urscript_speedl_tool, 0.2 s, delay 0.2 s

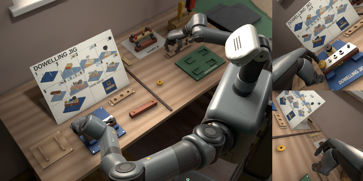R 198 1101 1215, 0 100 0, -91 0 41, 14, tips 17 25 123, 25 67 125, 6 44 75, -13 40 67. L -202 1142 724, 0 100 0, 64 0 -77, 22, tips 16 -20 123, 26 -74 125, 6 -44 75, -13 -40 66. Base. Camera 1226, 1 76 65, 100 -1 0

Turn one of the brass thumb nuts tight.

speedl(in_tool([0.000, 0.000, 0.000, 0.00, 0.00, 0.00]), a=5) # right
rq_move(219) # right
set_thumb([0.000, 0.000, 0.000]) # right
set_index([0.000, 0.000, 0.000]) # right
set_middle([0.000, 0.000, 0.000]) # right
set_ring([0.000, 0.000, 0.000]) # right
speedl(in_tool([0.000, 0.000, 0.000, 0.00, 0.00, 0.00]), a=5) # left
rq_move(200) # left
set_thumb([0.000, 0.000, 0.000]) # left
set_index([0.000, 0.000, 0.000]) # left
set_middle([0.000, 0.000, 0.000]) # left
set_ring([0.000, 0.000, 0.000]) # left
set_base([0.000, 0.000, 0.00])
